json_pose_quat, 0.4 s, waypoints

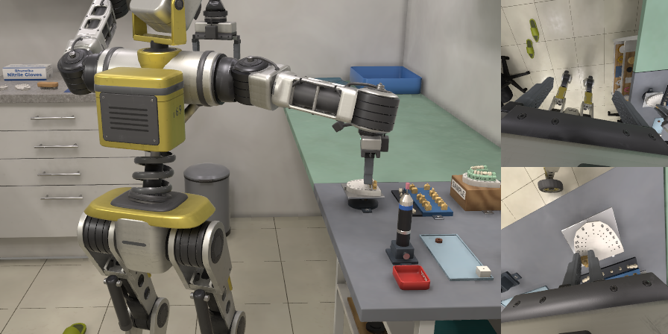R 251 -472 84, 0 0 -100, 99 15 0, 14. L 404 -3 334, 0 0 -100, 0 -100 0, 110. Base. Camera -1240 -626 612, 90 29 -32, 30 -95 0
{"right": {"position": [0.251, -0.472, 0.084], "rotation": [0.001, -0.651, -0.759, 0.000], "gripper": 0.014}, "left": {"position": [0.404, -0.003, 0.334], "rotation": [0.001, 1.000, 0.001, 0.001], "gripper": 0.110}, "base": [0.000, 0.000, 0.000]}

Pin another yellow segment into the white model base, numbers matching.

{"right": {"position": [0.252, -0.474, 0.084], "rotation": [0.001, -0.652, -0.759, 0.000], "gripper": 0.009}}
